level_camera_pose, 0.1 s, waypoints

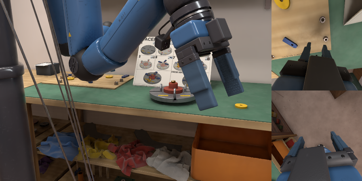R 141 113 393, 33 89 -31, -68 0 -73, 94. L -150 242 1376, 1 100 -1, 74 -1 -67, 40. Base. Camera 337, 0 26 97, 100 1 0
R535528348533589469432500427094 L462560594501600499574499433040 B500500500

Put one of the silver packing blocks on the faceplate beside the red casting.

L457560600500600500578500437040
